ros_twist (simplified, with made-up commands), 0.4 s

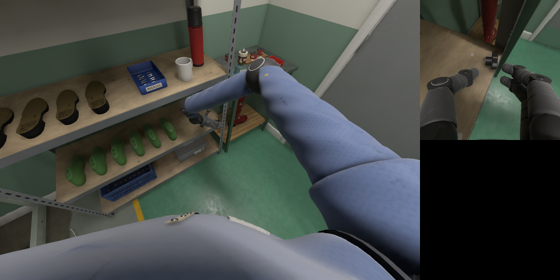R 867 87 576, 58 -35 -73, -51 -86 2, 46, tips 0 -35 177, 15 34 178, -15 34 178. Base. Camera 132 11 1393, 57 8 -82, 13 -99 0

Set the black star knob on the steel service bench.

twist: {linear: {x: 0.052, y: -0.035, z: -0.025}, angular: {x: 0.00, y: 0.00, z: 0.00}}
gripper: {position: 0.046}
thumb: {thumb_x: 0.000, thumb_y: 0.000, thumb_z: 0.000}
index: {index_x: 0.000, index_y: 0.000, index_z: 0.000}
middle: {middle_x: 0.000, middle_y: 0.000, middle_z: 0.000}
cmd_vel: {linear: {x: 0.000, y: 0.000}, angular: {z: -0.003}}
